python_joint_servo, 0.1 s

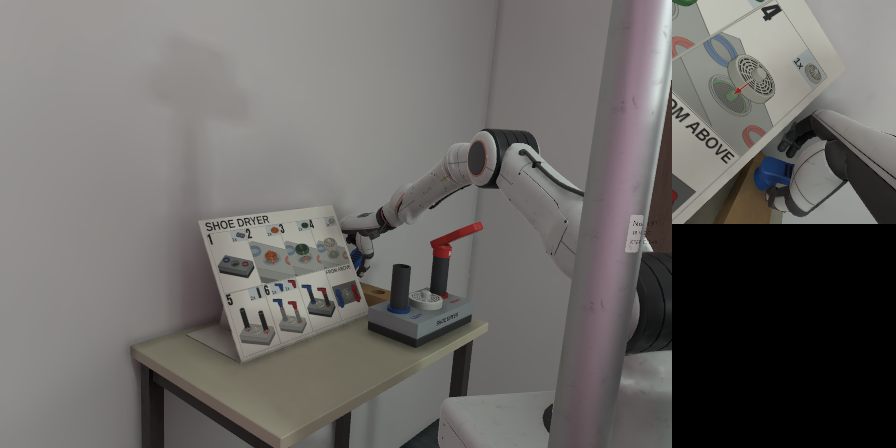R joints -2 60 56 55 26 -98, 956 127 91, 38 -1 -92, 72 63 29, 65, tips 21 23 177, 33 110 178, 9 109 178, -14 57 94, -30 55 84. Torso joints 466. Camera -451 497 481, 96 -22 -19, -22 -97 6
arm.servo_j([-0.039, 1.042, 0.970, 0.958, 0.461, -1.706])
arm.gripper.move(0.065)
arm.move_thumb(0.021, 0.023, 0.177)
arm.move_index(0.033, 0.110, 0.178)
arm.move_middle(0.009, 0.109, 0.178)
arm.move_ring(-0.014, 0.057, 0.094)
arm.move_little(-0.030, 0.055, 0.084)
torso.move(0.466)

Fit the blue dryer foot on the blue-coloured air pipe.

arm.servo_j([-0.035, 1.068, 0.958, 0.993, 0.456, -1.743])
arm.move_thumb(0.021, 0.024, 0.177)
arm.move_index(0.033, 0.109, 0.178)
arm.move_ring(-0.014, 0.057, 0.093)
arm.move_little(-0.030, 0.055, 0.085)
